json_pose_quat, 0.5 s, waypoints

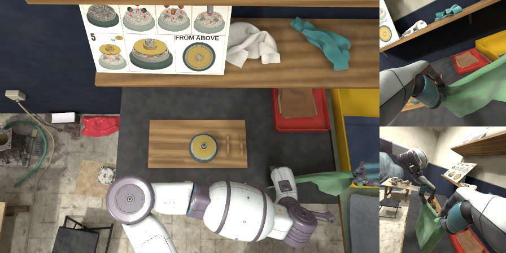R 622 -151 328, -11 40 -91, 33 88 34, 0, tips 21 50 152, 30 68 154, 6 67 153. L 578 75 232, 9 -16 -98, -93 -38 -3, 0, tips 23 -52 150, 30 -70 153, 6 -67 152. Base. Camera 458 383 1209, 25 5 -97, 19 -98 0
{"right": {"position": [0.622, -0.151, 0.328], "rotation": [0.089, -0.154, -0.965, -0.192], "gripper": 0.000, "thumb": [0.021, 0.050, 0.152], "index": [0.030, 0.068, 0.154], "middle": [0.006, 0.067, 0.153]}, "left": {"position": [0.578, 0.075, 0.232], "rotation": [0.039, 0.825, -0.557, 0.082], "gripper": 0.000, "thumb": [0.023, -0.052, 0.150], "index": [0.030, -0.070, 0.153], "middle": [0.006, -0.067, 0.152]}, "base": [0.000, 0.000, 0.000]}

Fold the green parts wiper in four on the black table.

{"right": {"position": [0.593, -0.167, 0.311], "rotation": [0.114, -0.181, -0.962, -0.168], "thumb": [0.022, 0.057, 0.150], "index": [0.030, 0.062, 0.152], "middle": [0.006, 0.065, 0.153]}, "left": {"position": [0.549, 0.071, 0.245], "rotation": [0.199, 0.788, -0.582, 0.031], "thumb": [0.024, -0.063, 0.146], "index": [0.030, -0.059, 0.149], "middle": [0.006, -0.065, 0.151]}}
